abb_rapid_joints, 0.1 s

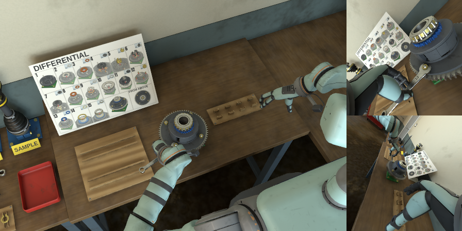R joints 57 76 -63 131 83 -54 32, 378 -160 216, 0 0 -100, 58 82 0, 81, tips 13 -8 104, 18 86 105, 4 86 105. L joints 15 47 -34 123 40 -99 94, 413 248 91, 4 3 -100, -97 -23 -4, 10, tips 13 -28 105, 18 -50 105, 4 -50 105. Torso joints 327. Base. Camera -74 382 1180, 49 -18 -85, -37 -93 -1
T_ROB_R: MoveAbsJ [56.7,76.0,-62.8,131.2,83.4,-54.1,32.4], vmax, fine, tool0;
T_ROB_R: g_MoveTo 80.6;
T_ROB_R: Set_thumb [13.0,-7.6,104.1];
T_ROB_R: Set_index [17.9,86.1,105.3];
T_ROB_R: Set_middle [3.9,86.5,105.4];
T_ROB_L: MoveAbsJ [15.0,46.5,-34.3,122.6,39.9,-98.8,94.0], vmax, fine, tool0;
T_ROB_L: g_MoveTo 9.8;
T_ROB_L: Set_thumb [13.3,-27.7,104.6];
T_ROB_L: Set_index [17.9,-50.3,105.0];
T_ROB_L: Set_middle [3.9,-50.0,104.9];
Set_torso [327.3];
Set_base [0.0,0.0,0.0];

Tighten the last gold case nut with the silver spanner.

T_ROB_R: MoveAbsJ [56.7,75.9,-62.9,131.0,83.5,-54.0,32.3], vmax, fine, tool0;
T_ROB_R: g_MoveTo 80.1;
T_ROB_R: Set_thumb [13.1,-7.3,104.7];
T_ROB_R: Set_index [17.8,86.0,105.4];
T_ROB_R: Set_middle [3.9,86.7,105.4];
T_ROB_L: MoveAbsJ [16.2,50.3,-35.0,121.3,41.0,-89.7,86.1], vmax, fine, tool0;
T_ROB_L: g_MoveTo 0.0;
T_ROB_L: Set_thumb [14.1,-36.7,102.0];
T_ROB_L: Set_index [17.4,-46.0,103.8];
T_ROB_L: Set_middle [3.2,-47.7,104.4];
Set_base [-0.2,-0.1,0.0];
